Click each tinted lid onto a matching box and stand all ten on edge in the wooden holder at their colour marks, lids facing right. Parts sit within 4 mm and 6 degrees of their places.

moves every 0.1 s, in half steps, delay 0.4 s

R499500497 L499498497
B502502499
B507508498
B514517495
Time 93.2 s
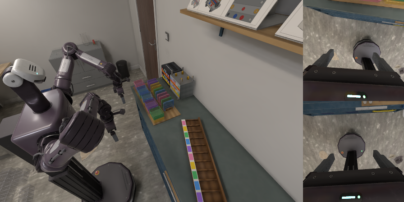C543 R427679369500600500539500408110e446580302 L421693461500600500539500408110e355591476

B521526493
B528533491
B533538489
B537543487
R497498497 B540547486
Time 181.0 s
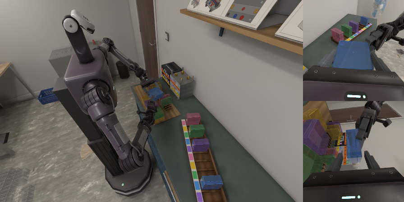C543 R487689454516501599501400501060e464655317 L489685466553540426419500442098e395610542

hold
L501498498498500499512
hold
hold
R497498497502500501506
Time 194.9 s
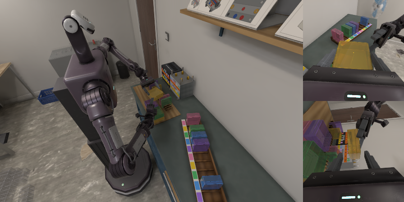C543 R486689443516501599500400500060e455653309 L489684466553540426419500442098e395609542

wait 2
R501498520
R504498542
R505498551502500501500
R505498546502500501477
R503498527
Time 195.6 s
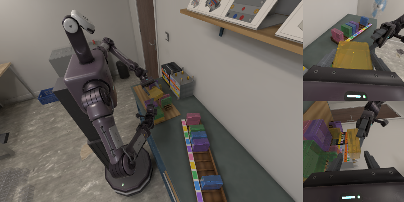C543 R486690443516501599500400501060e455654310 L489684465553540426419500442098e395609542

hold
hold
hold
hold
hold
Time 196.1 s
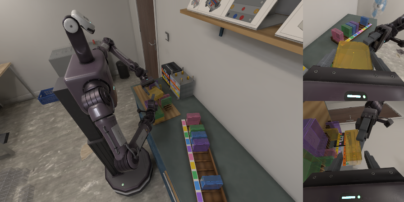C543 R488689454516500599500400500060e457659317 L489684466553540426419500442098e395609542

hold
L499498497500500500512
R499500497500500500506
hold
hold
R499496496500500500500 L496496499
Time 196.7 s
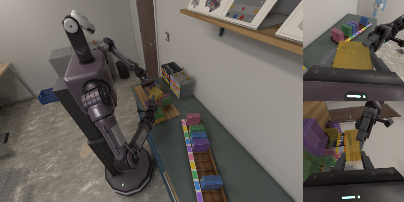C543 R488689454516499599500400499041e457659317 L489684466553541426419500442098e395609542

R508492484 L498488499
R520488469501502503500e509478480 L497476501
R536482453505510510500 L497466509506500502500
R545478444510520519500 L498462523513502507500
R549480445517530529500 L498480548521504512500
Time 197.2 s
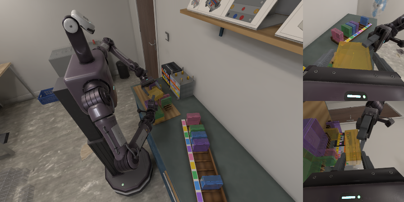C543 R488689454516500599501400500041e457658316 L489684466553541426419500442110e394609542

R553482453521538537500 L495502566528504516500
R552486461520540539500 L495518575532504518500
R549488464520540539500 L495526575535504521500
R549490464521542542500 L496528571537504522500
R547492464521542542500 L495526566539506520500
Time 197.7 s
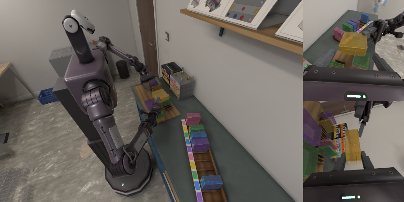C543 R500685441534496594518402489041e451655310 L489677474549553431418502443110e388606542

R542492466522542540500 L494524564539506522500
R542494466522542540500 L494524564541504523500
R541494468519542541500e480520520 L494522564541504521500e559484500
R539496467519540541500e477532541 L494522566539506522500
R539496469520540539500e469540552 L494520566539506522500
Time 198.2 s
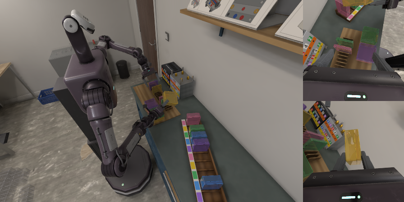C543 R513682431569499573543420459041e440661313 L488684494533581452415504448110e395604542

R537500467520542539500e477538560 L492520565541506523500
R537496469520542539500e487532567 L494518566541506521500
R539500467521540542500e493532578 L493520568539504520500
R540502465521540542500e503532586 L494522570539504522500e570488483
R540504465520542539500e517526595 L494524570539504522500e571492479
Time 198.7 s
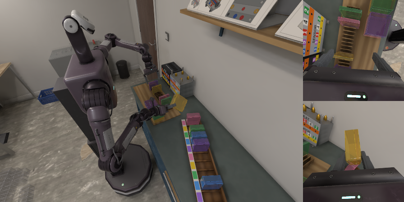C543 R525681422588519543546450427041e433670325 L486690513513598484411504454110e410601542

R542506466520542539500 L497528569536504519500e568502476
R543508469520540539500 L494538564532504518500
R542516472517536536500 L493542549527504514500
R540524478515530531500 L496544530520504509500
R531528485512520521500 L498538512
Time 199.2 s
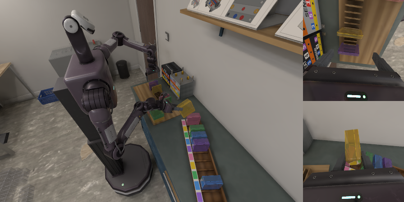C543 R536682414586549514526482405041e435677348 L485697533493598521409502459110e428599537

R520526490507510511500 L496528501504500501500
R508514494 L495512496
R499502497500500500500
hold
hold
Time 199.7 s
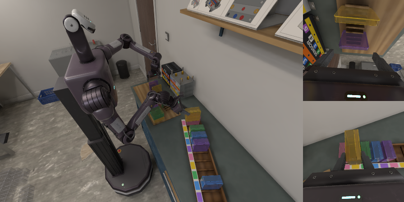C543 R547689409571570501501500400041e444676364 L485708543484591538408500462110e437604533

hold
L499514497498500499500
L497532497
L497548497
L499558497501498498500
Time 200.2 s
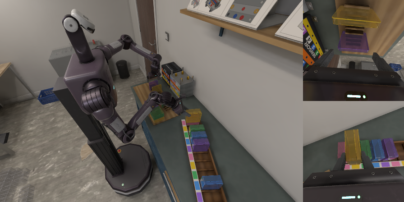C543 R548690408571571500501500400041e444676364 L484710543484591538408500462110e437604532

L499552497
L499536497500500500479
L499516497
L497504497
hold
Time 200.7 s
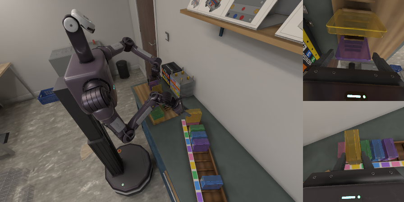C543 R548690408571571500501500400041e444676364 L484722543484591537408500461110e440612530

hold
hold
R501500496 L499494497
R508510496 L499476497e501484503
R511524498 L499452497e495470507
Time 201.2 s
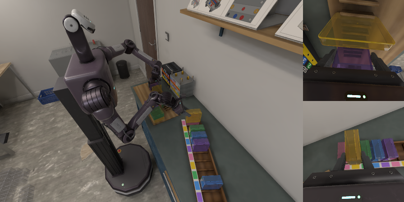C543 R548690408571571500501500400041e444676364 L484725543484591537408500461098e441613529

R511538498 L499420497
R507550498501500498500 L497398497496500499500
R503560499 L496394488484500492500
R503560499 L499400474469500485500
R503552499 L496428452456502480500
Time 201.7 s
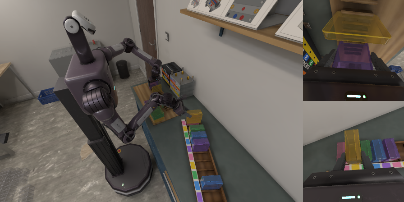C543 R550694408571571500501500400041e442677366 L485718543484592537408500461098e438607531

R503540497 L496456428447504477500
R508526496 L496476416442504473500
R511516498 L496486411441502470500
R507516498 L496492411441502470500
R501518498 L494496411440504472500
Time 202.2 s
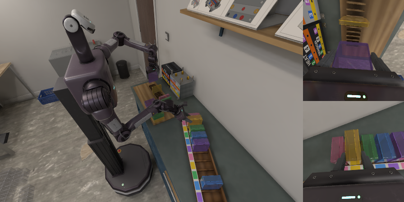C543 R552709408571570500500500400041e437677367 L484694536497599512408502462098e416599541

R497516497 L493496406440504472500
R497512497 L491494401442502471500
R497508497 L487494393446502472500
R497504497 L484498384449502476500
L482510377458502481500
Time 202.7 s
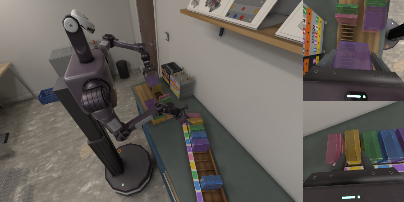C543 R554715408571570500501500400041e437677368 L483691512522588457407505463098e395604542

L480528378469502485500
L483556400482500491500e550526503
L486580431491500497500e568530501
L492576468
L494558487
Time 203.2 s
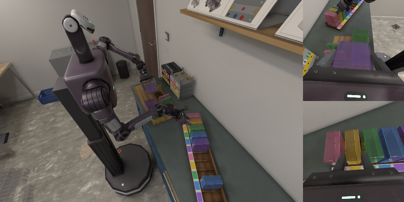C543 R553717408571570500501500400041e436677368 L479692482536554424408508462098e391608542

L495532496
hold
hold
hold
R499500497500500500510 L501512498
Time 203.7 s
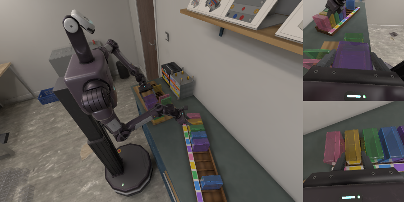C543 R553717408571570500501500400041e436677368 L477708470537548421408508462098e403615542

R499500497500500500504 L500524500
L501524498
L498518499
L501510504
L502504507498498499500
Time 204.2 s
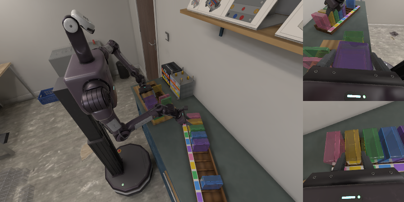C543 R553717408571570500501500400041e436677368 L477711470537548421408508462098e405616541

L502504507493500502500
R496496499 L501506504490500505500
R484484498 L502510501487500506500
R469470497 L501512498485500505500
R452454498496494492500 L496506494
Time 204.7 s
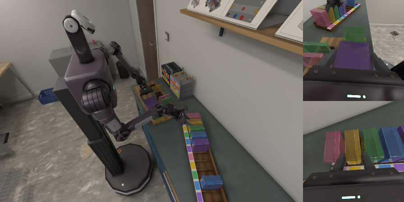C543 R553717408571570500501500400045e436677368 L478715471538547420408508461098e407618541

R436444501493486485514 L493502491
R433450504486474474500 L494508492502500501500
R440460508481464464500 L498518495504500501500
R445470510479458458500 L499524497506500502500
R448476513479456457500 L498530499508500503500
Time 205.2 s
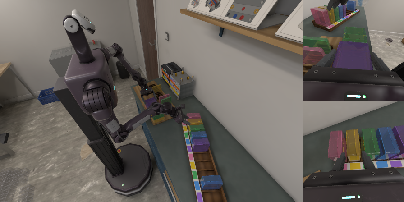C543 R545709409574568502504498400045e429678362 L478717472536540416408500461098e409622539

R452480517479456457500e489476400 L498532499
R453482517479458457500e501472407 L498532499509500503500
R453484517479458457500 L498532499
R453486517479456458500 L498526499
R453486517477458458500 L498504499503498499500
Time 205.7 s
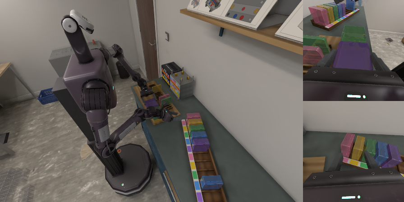C543 R529699412589540521534473410059e418674336 L478719471535541416408500461098e411624539

R453486517479458457500 L498482499499498497500
R450486516479456457500 L499466497e487476508
R444484514479456457500 L497452497
R440484515479458457500 L494438498
R439486516479458457500 L497422497
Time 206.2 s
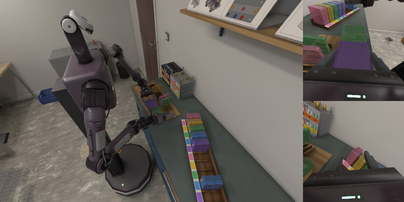C543 R515695417584511552547439437059e423665316 L478719471535541416408500461098e409623539

R440490519479458458500 L508406494498490499500
R443490524479458458500 L518400492498478499500
R442490532479458458500 L531416484500476500500
R440492542479458458500 L542436477500478500500
R455494554481462464500 L540462476498484499500
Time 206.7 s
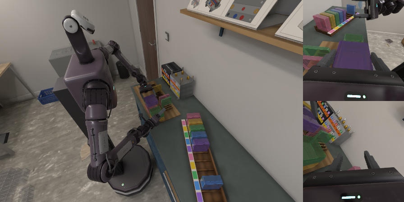C543 R500691422557496582535411471059e434654304 L478702471537541417409500459098e399613542

R471496564485468469500 L532480482498490499500
R487498561492482482500 L517492489500494500500
R500498549496494494500
R499498525
R498498506
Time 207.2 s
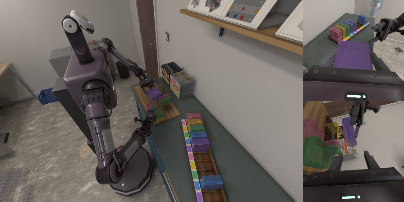C543 R486689434522498598505400497059e447652305 L488685466552540425418500443098e394610542

hold
hold
hold
hold
hold
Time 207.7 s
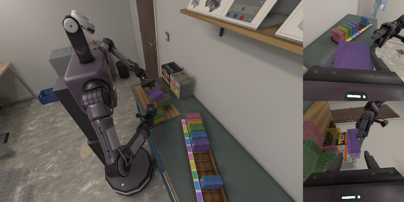C543 R486689443516500599500400500059e449656309 L489684465554540426419500441098e394610542

R497498501
R501498520
R506500538
R507500547
R507498545502498501478
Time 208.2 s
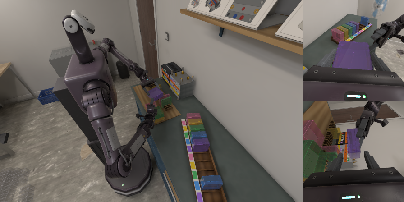C543 R486689443516500599500400500059e449656309 L489684465554541426419500441098e395610542

R501498526
R500498506500500500500
hold
R498500495
hold
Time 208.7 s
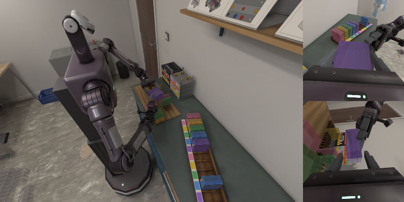C543 R488689454515499599500400499059e452662318 L489685466554541426419500441098e395610542

L499498497498502499512
R499502497500500500506
R499500497500500500500
hold
R499496496 L497496497500500500500
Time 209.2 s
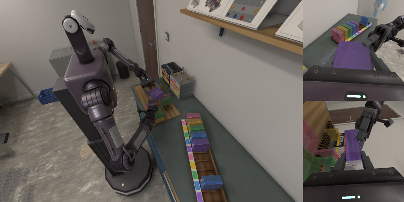C543 R488689454516499599500400499041e452662318 L489685465553541426419500442098e395610542

R510492483 L499490497
R524486464 L499482497
R539480438504506506500 L500474500504500501500
R549476416508514513500 L503470499508500503500
R552478397512522521500 L511480504514502507500
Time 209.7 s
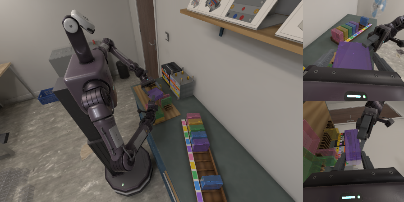C543 R488689453516500599500400500041e452661317 L489684465553540426419500442110e394610542

R552482389514528526500 L520494509521504512500
R551486387516530531500 L525508513526504516500
R547488387518532532500 L524518517530504517500e556490503
R543492390518536534500 L522522516532504518500e559484500
R543494392520538535500 L518522515534504518500
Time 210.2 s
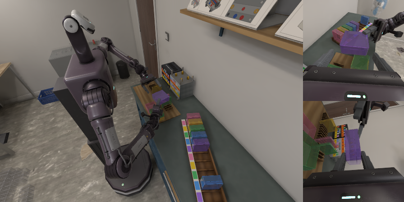C543 R502684429531496595515401491041e446650303 L492679467550551430418502443110e394608542

R541494391519538536500e478458473 L514524514534504518500
R538494393519538536500e488452474 L512522513532504518500
R538496395521540537500 L512520515532504518500
R538498395521540537500 L514520515534504518500
R538500395520540539500 L512520515534504518500
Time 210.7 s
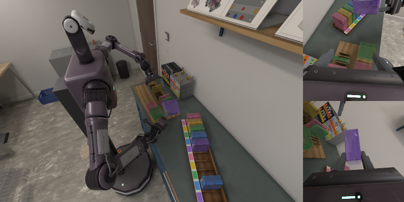C543 R513682402558496581537412469041e438638293 L497684471538575445415504447110e410605542

R536500394518540538500 L512518515532504518500
R533500397517540536500 L510518514530504517500
R531500403517538536500 L510518514530502517500
R529500402519538536500 L509518516532504518500
R532500399519538536500e612376549 L509520516532504518500
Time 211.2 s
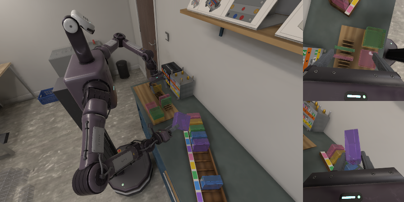C543 R525681370584512553548440437041e440621287 L502691476520594473412505452110e431600535

R534498393519540536500 L511522517532504518500
R530494387517540536500 L507520517532504518500e573490426
R527496384515538535500 L505522517532504518500e568496422
R529496383516538533500 L507524517533504516500e565498413
R530496379516536533500e500426542 L505526515531504515500e558504410
